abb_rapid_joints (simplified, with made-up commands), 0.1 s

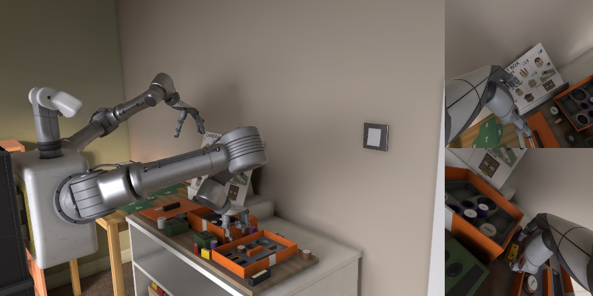R joints 97 58 -105 116 -137 55 -84, 606 -153 65, 12 2 -99, 99 9 12, 31, tips 13 18 134, 16 84 135, 7 47 80, -11 43 71. L joints 88 61 -49 113 75 -98 67, 648 187 389, 0 0 -100, -100 0 0, 104, tips 9 10 133, 25 -112 135, 6 -113 135, -11 -113 131. Torso joints 628. Base. Camera -211 -1167 665, 59 78 -21, 79 -61 -4
T_ROB_R: MoveAbsJ [96.8,58.2,-104.6,116.1,-136.6,55.0,-84.0], v10, fine, tool0;
T_ROB_R: g_MoveTo 31.3;
T_ROB_R: Set_thumb [13.2,17.9,133.7];
T_ROB_R: Set_index [16.3,83.6,135.4];
T_ROB_R: Set_middle [7.1,47.1,80.1];
T_ROB_R: Set_ring [-10.6,43.3,71.1];
T_ROB_L: MoveAbsJ [87.6,61.1,-49.1,113.1,74.7,-97.7,67.2], v10, fine, tool0;
T_ROB_L: g_MoveTo 103.7;
T_ROB_L: Set_thumb [8.8,10.0,133.1];
T_ROB_L: Set_index [24.9,-112.5,134.8];
T_ROB_L: Set_middle [6.5,-112.6,135.3];
T_ROB_L: Set_ring [-11.3,-113.3,131.3];
Set_torso [627.5];
Set_base [0.0,0.0,0.0];

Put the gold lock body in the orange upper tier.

T_ROB_R: MoveAbsJ [96.5,58.1,-104.6,116.1,-136.9,55.1,-83.8], v20, fine, tool0;
T_ROB_R: g_MoveTo 31.1;
T_ROB_R: Set_thumb [13.7,17.6,133.7];
T_ROB_R: Set_index [16.3,83.8,135.4];
T_ROB_R: Set_middle [7.1,47.1,80.2];
T_ROB_R: Set_ring [-10.6,43.1,71.2];
Set_base [-0.1,0.1,0.0];
